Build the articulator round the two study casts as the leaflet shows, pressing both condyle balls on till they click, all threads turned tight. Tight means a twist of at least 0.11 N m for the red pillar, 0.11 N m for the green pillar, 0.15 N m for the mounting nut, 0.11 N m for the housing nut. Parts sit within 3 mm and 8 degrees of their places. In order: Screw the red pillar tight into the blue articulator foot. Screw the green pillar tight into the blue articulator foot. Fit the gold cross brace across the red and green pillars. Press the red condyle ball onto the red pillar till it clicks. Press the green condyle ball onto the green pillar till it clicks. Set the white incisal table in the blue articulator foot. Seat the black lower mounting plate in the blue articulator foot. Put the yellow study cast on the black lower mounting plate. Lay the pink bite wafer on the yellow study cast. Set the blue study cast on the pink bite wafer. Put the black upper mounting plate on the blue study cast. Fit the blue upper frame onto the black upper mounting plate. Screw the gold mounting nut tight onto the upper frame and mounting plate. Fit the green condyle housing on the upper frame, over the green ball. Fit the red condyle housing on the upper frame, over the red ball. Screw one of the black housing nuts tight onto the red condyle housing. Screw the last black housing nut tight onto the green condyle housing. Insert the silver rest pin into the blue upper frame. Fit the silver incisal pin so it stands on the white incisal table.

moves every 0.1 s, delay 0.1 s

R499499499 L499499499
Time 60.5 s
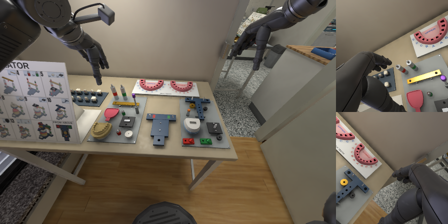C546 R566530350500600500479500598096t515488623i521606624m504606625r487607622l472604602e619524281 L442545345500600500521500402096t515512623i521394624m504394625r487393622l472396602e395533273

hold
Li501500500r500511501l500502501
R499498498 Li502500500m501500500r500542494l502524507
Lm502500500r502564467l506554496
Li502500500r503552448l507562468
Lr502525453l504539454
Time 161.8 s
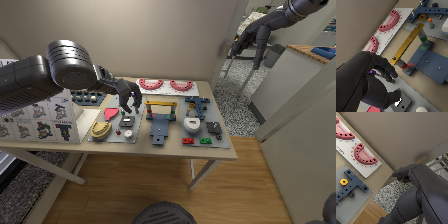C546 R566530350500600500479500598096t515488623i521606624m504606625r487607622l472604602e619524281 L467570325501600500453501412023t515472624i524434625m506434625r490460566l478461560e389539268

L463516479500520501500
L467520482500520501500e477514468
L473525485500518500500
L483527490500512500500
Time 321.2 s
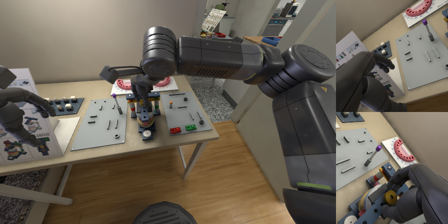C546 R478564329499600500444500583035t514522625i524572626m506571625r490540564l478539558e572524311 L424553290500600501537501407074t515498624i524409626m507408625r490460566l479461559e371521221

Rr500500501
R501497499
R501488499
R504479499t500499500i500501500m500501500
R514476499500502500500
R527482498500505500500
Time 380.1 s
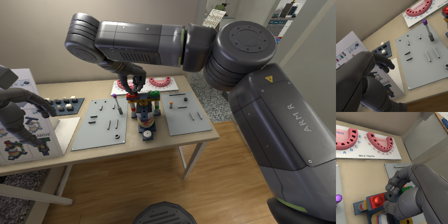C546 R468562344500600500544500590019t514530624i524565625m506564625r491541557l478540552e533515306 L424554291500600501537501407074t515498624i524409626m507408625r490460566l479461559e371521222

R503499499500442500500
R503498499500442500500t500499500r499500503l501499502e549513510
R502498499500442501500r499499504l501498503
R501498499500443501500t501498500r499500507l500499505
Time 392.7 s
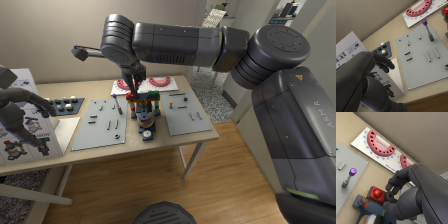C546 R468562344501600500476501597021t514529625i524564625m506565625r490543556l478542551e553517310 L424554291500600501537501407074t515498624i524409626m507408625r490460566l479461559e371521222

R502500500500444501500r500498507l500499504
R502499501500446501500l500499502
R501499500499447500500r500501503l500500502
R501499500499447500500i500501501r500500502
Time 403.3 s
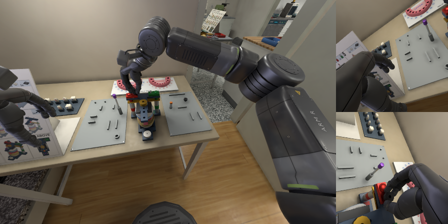C546 R468562344500600500416500555012t513532624i525558625m507561626r490543556l478542550e564528314 L424554291500600501537501407074t515498624i524409626m507408625r490460566l479461559e371521221

R501499499500530500500t506519493e489483496
R501499499500530500500m499490495
R501499499500530500500t507520493m499489495
R500499499500530500500t506519493m499490495
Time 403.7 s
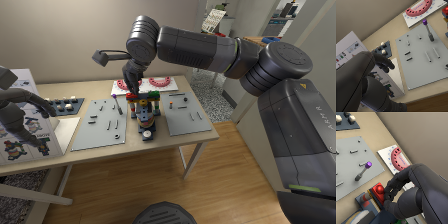C546 R468562344500600500445500583012t514532624i525559626m507561626r490543556l478542550e560522312 L424554291500600500537500407074t515498624i524409626m507408625r490460566l479461559e371521221

R500499499500530500500t506521492i497489496m499489495
R500498499500530500500t506524491i497488495m499488494e474488494
R501498499501530500500t506526490i497486495m499487494
R501498499501530500500
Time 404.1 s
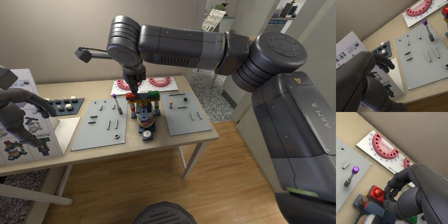C546 R468563344500600500482500598012t515533624i524559626m506560625r490543556l478542550e552518311 L424554291500600501537501407074t515498624i524409626m507408625r490460566l479461559e371521221

R501499499500530500500
R501499499500530500500i496487494
R501499499500528500500
R501498499500519500500t509525489
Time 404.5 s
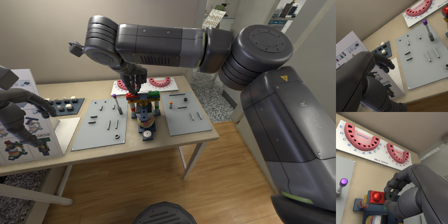C546 R468563344500600500523500597010t513533624i525558625m505560625r490543556l478542550e542516309 L424554291500600501537501407074t515498624i524409626m507408625r490460566l479461559e371521222

hold
hold
hold
Rt511525490
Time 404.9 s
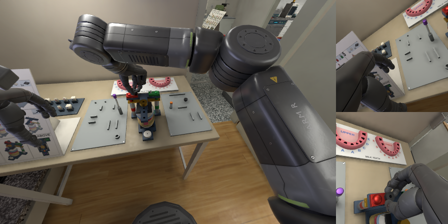C546 R468562344500600500538500592010t512534623i524558625m505560625r490543556l478542550e537517308 L424554291500600501537501407074t515498624i524409626m507408625r490460566l479461559e371521222

R501499499t508519493i497490496m500490495
Rt503507499i499496499m500496499
R501499499500500500500t499500500i500501500m500501500
R502499499500499500500t499499500i500501500m500501500e498497499
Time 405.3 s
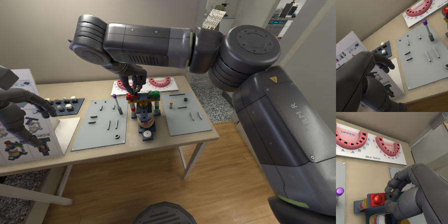C546 R468562344500600500538500592012t513533624i524559625m505561625r490543556l478542550e537517308 L424554291500600501537501407074t515498624i524409626m507408625r490460566l479461559e371521222

R502499499500495500500t500499500i500502500m500502500
R502499499500477500500t501498500i500502500m500502500
R502500499499457500500t501496500i500504500m500504500
R502499500500445500500t500497499e549509511
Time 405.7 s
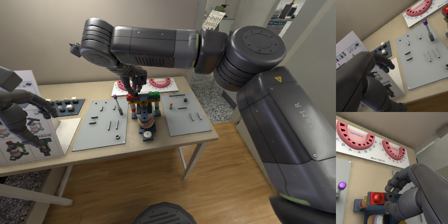C546 R468563344500600500519500598017t512531624i525562625m505563626r490543556l478542550e540517309 L424555291500600501537501407074t515498624i524409626m507408625r490460566l479461559e371521222

R502498500500442501500m500502500r500500501l500500501
R502498499500442501500t501499500m501500500r500500503l500499503
R501497499500444501500t502500501i499501500r500499504l501497504e535522506
R501498499501463501500t502500501r500498507l501499504
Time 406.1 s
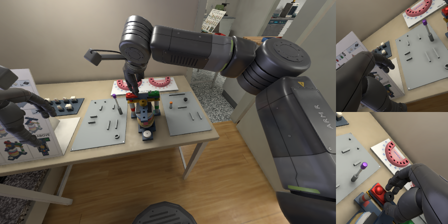C546 R468563344501600500444501583022t513528623i524565625m505566626r490542558l478541552e558522312 L424554291500600501537501407074t515498624i524409626m507408625r490460566l479461559e371521221

R501498500500483501500r500499504
Rt501500500r500501503l500500502
Rr500500502l500500502
Rr500500502
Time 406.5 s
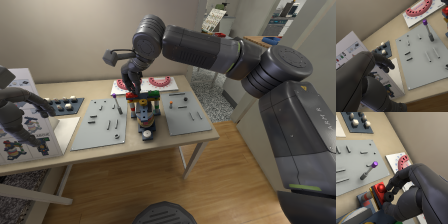C546 R468562343501600500426501568022t515528624i523566625m506566626r490542563l478540556e563525313 L424553290500600501537501407074t515498624i524409626m507408625r490460566l479461559e371521221

Rt500504500i500495500m501495500r500499503l501499503
Rr500499502
Ri500495500m500494500
Rt500499500i500494499m500499499
Rt501509498m499495498r500500499
Rt502519494i499491497m499491496r500500497l500501498
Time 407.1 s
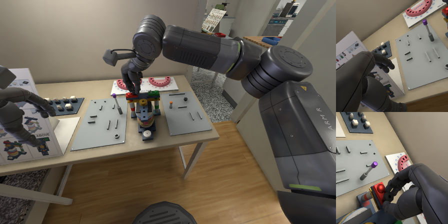C546 R468562344500600500426500568017t515530624i524561626m506562626r490540566l479539559e563525313 L424553290500600501537501407074t515498624i524409626m507408625r490460566l479461559e371521221

Rt503528489i498488495m499487494l501500497
Rr500500497l501500497
Ri497487495m500487494r500500497l501501498
Rt502525490r500500497l501500498
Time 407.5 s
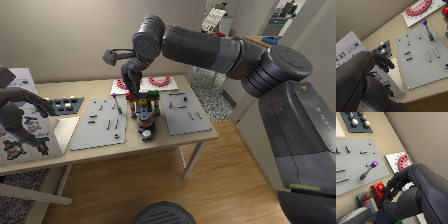C546 R468562343500600500426500568012t516532624i524560625m506560625r490540563l479539557e563525313 L424553290500600501537501407074t515498624i524409626m507408625r490460566l479461559e371521221

Rr500500497l500500498
hold
Rt501525490r500501497l500500498
hold
R501498499500502500500
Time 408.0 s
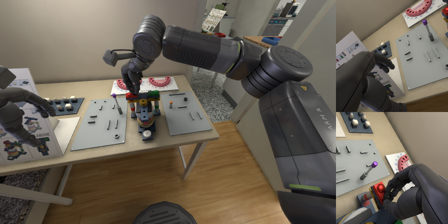C546 R468562343500600500427500568012t516532624i524560625m506560625r490541559l479539553e563525313 L424553290500600501537501407074t515498624i524409626m507408625r490460566l479461559e371521221

R501498499501511500500r500501498l500501499
R501498499501522500500
R501499498500528500500
R501499499500530500500r499501499l500501499
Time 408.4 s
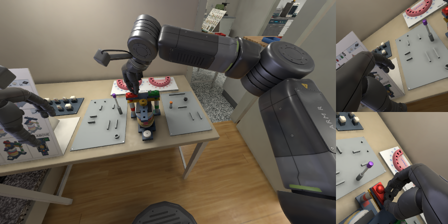C547 R468562343500600500441500581012t513533624i524559625m506560625r490542557l479540552e562523312 L424553290500600501537501407074t515498624i524409626m507408625r490460566l479461559e371521221

R501499499500530500500
R501499499500530500500
R501498499500530500500t509524491r500501499l500501499e474489495
R502498499500529500500t512524491m499485493
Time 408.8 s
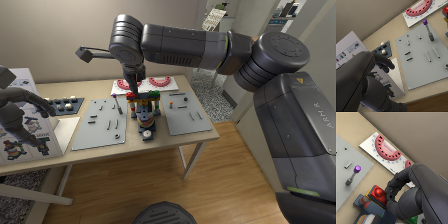C546 R468562343500600500477500597010t507534623i524557625m506561625r490542556l478541551e555519311 L424553290500600501537500407074t515498624i524409626m507408625r490460566l479461559e371521221

R502498499500522500500
R502499499500515500500t515524491i498491496m499484493
R502499499500511499500
R502499499500511499500
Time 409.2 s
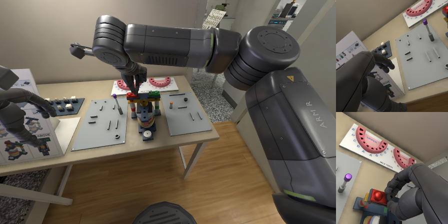C546 R468562344500600500505500600010t507534623i524556624m507562626r490543555l478542550e547517310 L424554291500600500537500407074t515498624i524409626m507408625r490460566l479461559e371521222

R501499499500497500500t516525490
hold
Rt517525490i497491496m498483492
hold
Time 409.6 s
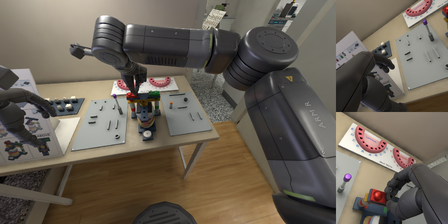C546 R468562344500600500504500600011t510534623i524557624m507562626r490543555l478542550e547517310 L424554291500600501537501407074t515498624i524409626m507408625r490460566l479461559e371521222

hold
Rt508515496i498494498m500491496
Rt500502500i500499500m501499500
Rt499499500i501501500m501501500
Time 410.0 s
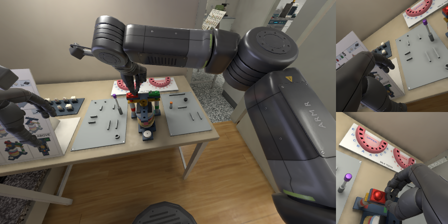C546 R468562344500600500503500600012t511533624i524558625m505562626r490543555l478542550e547517310 L424554291500600501537501407074t515498624i524409626m507408625r490460566l479461559e371521222

Rt499499500i500501500m501502500
Rt500499500i500502500m501502500
Rt501498500i500503500m500502500
Rt503494500i500508500m500506500r500499502l500499501
Rt504494500i500509500m500504499r500498506l501498505
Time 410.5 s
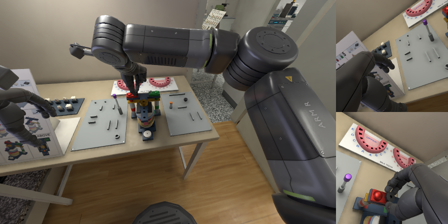C546 R468562344500600500504500600017t510531624i525560625m506565626r490543555l478542550e546517310 L424554291500600501537501407074t515498624i524409626m507408625r490460566l479461559e371521222

Rt504496500i499507500r500498504l501498504
Ri499502500r500500505l501498506
Rr500499505
Rl500500504
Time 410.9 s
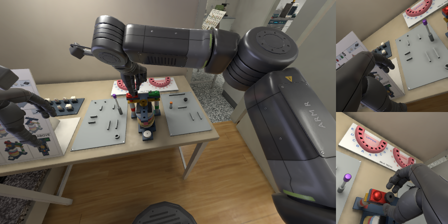C546 R468562344500600500504500600028t514525624i524569625m506569625r490541560l478540555e546517310 L424554291500600501537501407074t515498624i524409626m507408625r490460566l479461559e371521222

Rr500499503l500500502
Rr500500502l500500502
Rt501500501i500500501
R502498499
R502490499
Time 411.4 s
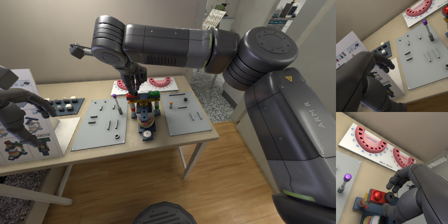C546 R468562344500600500504500600028t515525624i524568625m506569625r490540566l478539560e546517310 L424554291500600501537501407074t515498624i524409626m507408625r490460566l479461559e371521222

R502480499t500498500i500502500m500502500
R506470502
R513467505500498501500
R529480513500497501500e527493499
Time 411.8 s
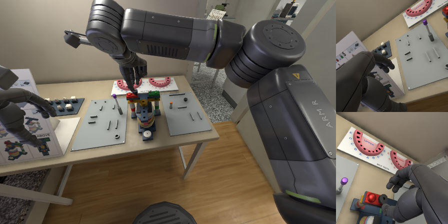C546 R469554344500600500504500600031t515524625i524570626m506570625r490540566l478539560e547515309 L424554291500600501537501407074t515498624i524409626m507408625r490460566l479461559e371521222

R542500520500496500500e539503503
R550516524500495500500e546512505
R550521524500495500500
R550523523500495500500
